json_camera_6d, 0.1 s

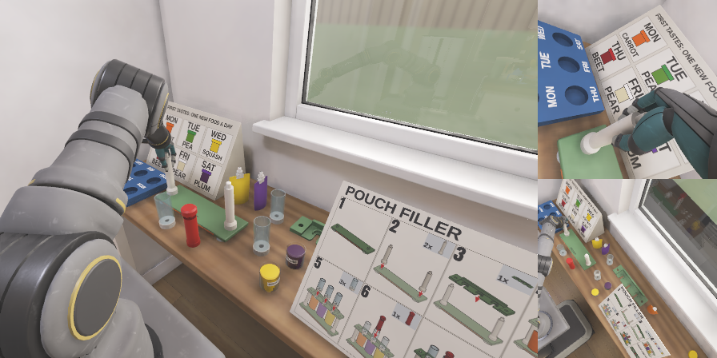R -327 -44 860, -6 85 52, 6 -51 86, 17, tips 11 23 105, 18 53 105, 4 52 105. Base. Camera 532, 4 -86 -51
{"arm": {"position": [-0.327, -0.044, 0.860], "rotation": [-0.996, -0.081, 0.022, 0.060, -0.513, 0.856], "gripper": 0.017, "thumb": [0.011, 0.023, 0.105], "index": [0.018, 0.053, 0.105], "middle": [0.004, 0.052, 0.105]}, "base": [0.000, 0.000, 0.000]}

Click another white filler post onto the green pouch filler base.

{"arm": {"position": [-0.327, -0.046, 0.858], "rotation": [-0.997, -0.081, 0.020, 0.059, -0.512, 0.857], "gripper": 0.001, "thumb": [0.015, 0.051, 0.094], "index": [0.017, 0.034, 0.098], "middle": [0.004, 0.044, 0.102]}, "base": [0.000, 0.000, 0.000]}
